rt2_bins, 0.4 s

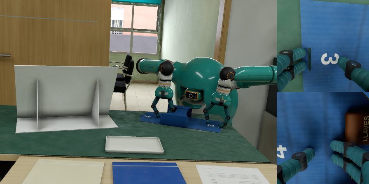R 566 81 19, 1 0 -100, -42 91 0, 24, tips 0 -21 145, 12 19 146, -12 20 147. L 469 315 22, 5 -12 -99, 40 -91 13, 48, tips 0 32 146, 12 -34 147, -12 -34 147. Base. Camera 1769 897 447, -76 -62 -21, -64 77 6

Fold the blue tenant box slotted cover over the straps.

0 128 128 128 128 128 128 202 128 128 128 128 129 128 128 128 128 129 125 136 126 127 128 182 128 128 128 128 130 128 128 130 127 128 128 128
